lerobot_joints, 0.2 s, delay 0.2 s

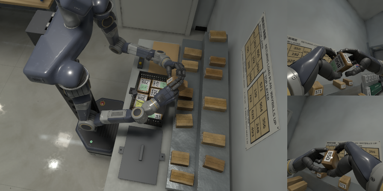R joints 63 9 -65 107 97 -40 -52, 502 -46 351, 47 82 -34, 51 6 86, 72, tips 15 2 124, 24 89 126, 6 89 126, -10 42 58, -22 41 53. L joints 45 16 -62 91 135 -36 -78, 510 -15 340, 32 -94 -12, -52 -6 -85, 55, tips 15 -11 124, 24 -82 126, 6 -81 125, -10 -42 56, -22 -42 51. Torso joints 653. Base. Camera 448 -649 1312, -8 47 -88, 98 18 0
{"right_j1.pos": 63.3, "right_j2.pos": 9.4, "right_j3.pos": -64.7, "right_j4.pos": 106.5, "right_j5.pos": 97.2, "right_j6.pos": -39.5, "right_j7.pos": -51.7, "right_grip.pos": 75, "right_thumb_x.pos": 14.7, "right_thumb_y.pos": 1.8, "right_thumb_z.pos": 124.4, "right_index_x.pos": 23.7, "right_index_y.pos": 89.0, "right_index_z.pos": 125.7, "right_middle_x.pos": 6.5, "right_middle_y.pos": 89.3, "right_middle_z.pos": 125.6, "right_ring_x.pos": -10.0, "right_ring_y.pos": 42.5, "right_ring_z.pos": 57.7, "right_little_x.pos": -21.9, "right_little_y.pos": 40.9, "right_little_z.pos": 52.6, "left_j1.pos": 45.3, "left_j2.pos": 15.6, "left_j3.pos": -62.3, "left_j4.pos": 90.9, "left_j5.pos": 135.1, "left_j6.pos": -36.1, "left_j7.pos": -77.8, "left_grip.pos": 57, "left_thumb_x.pos": 15.1, "left_thumb_y.pos": -11.5, "left_thumb_z.pos": 124.5, "left_index_x.pos": 23.7, "left_index_y.pos": -81.6, "left_index_z.pos": 125.6, "left_middle_x.pos": 6.4, "left_middle_y.pos": -81.1, "left_middle_z.pos": 125.2, "left_ring_x.pos": -10.2, "left_ring_y.pos": -41.7, "left_ring_z.pos": 56.5, "left_little_x.pos": -21.9, "left_little_y.pos": -42.0, "left_little_z.pos": 51.3, "t1.pos": 653.0, "forward.pos": 0.0, "left.pos": 0.0, "turn_left.pos": 0.0}

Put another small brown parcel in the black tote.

{"right_j1.pos": 64.4, "right_j2.pos": 9.3, "right_j3.pos": -64.2, "right_j4.pos": 106.7, "right_j5.pos": 97.4, "right_j6.pos": -41.1, "right_j7.pos": -51.5, "right_grip.pos": 79, "right_thumb_x.pos": 14.7, "right_thumb_y.pos": 1.2, "right_thumb_z.pos": 124.3, "right_index_x.pos": 23.6, "right_index_y.pos": 92.1, "right_index_z.pos": 125.6, "right_middle_x.pos": 6.5, "right_middle_y.pos": 92.5, "right_middle_z.pos": 125.4, "right_ring_x.pos": -10.0, "right_ring_y.pos": 40.9, "right_ring_z.pos": 63.1, "right_little_x.pos": -21.6, "right_little_y.pos": 40.0, "right_little_z.pos": 58.1, "left_j1.pos": 45.4, "left_j2.pos": 15.5, "left_j3.pos": -62.4, "left_j4.pos": 90.9, "left_j5.pos": 135.1, "left_j6.pos": -36.1, "left_j7.pos": -77.7, "left_grip.pos": 42, "left_thumb_x.pos": 15.8, "left_thumb_y.pos": -23.7, "left_thumb_z.pos": 123.5, "left_index_x.pos": 23.5, "left_index_y.pos": -76.9, "left_index_z.pos": 125.3, "left_middle_x.pos": 6.1, "left_middle_y.pos": -73.0, "left_middle_z.pos": 123.8, "left_ring_x.pos": -10.5, "left_ring_y.pos": -41.5, "left_ring_z.pos": 56.8, "left_little_x.pos": -21.4, "left_little_y.pos": -41.9, "left_little_z.pos": 51.2, "t1.pos": 653.1, "forward.pos": 0.0, "left.pos": 0.1, "turn_left.pos": 0.0}
